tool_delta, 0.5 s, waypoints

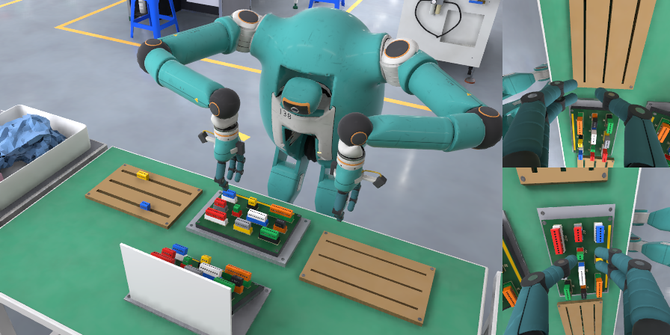R -46 750 982, 3 100 5, 45 -6 89, 25, tips 0 -22 146, 12 20 146, -12 21 147. L 233 739 855, 4 100 6, -48 7 -87, 25, tips 0 22 145, 12 -21 146, -12 -21 147. Base. Camera 880, 1 58 81, 100 -2 0

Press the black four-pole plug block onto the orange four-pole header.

R620510493498500500499t500500500i500500500m500501500 L500500500500500500499t500500500i500500500m500500500
